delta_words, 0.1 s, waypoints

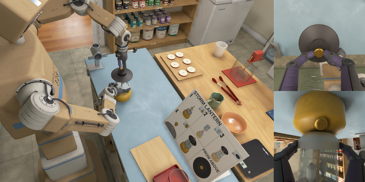R -29 969 903, 30 53 79, -93 0 36, 93, tips 0 -57 146, 0 53 146. L -29 817 906, 0 100 0, 40 0 -92, 17, tips 0 16 145, 0 -17 145. Base. Camera 1059, 6 74 67, 100 -8 0

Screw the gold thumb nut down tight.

R right 1 cw 1 close 15t500515501i500474499 L left 1 down 2 away 3 cw 49 close 15t500471484i500541474 B500500500
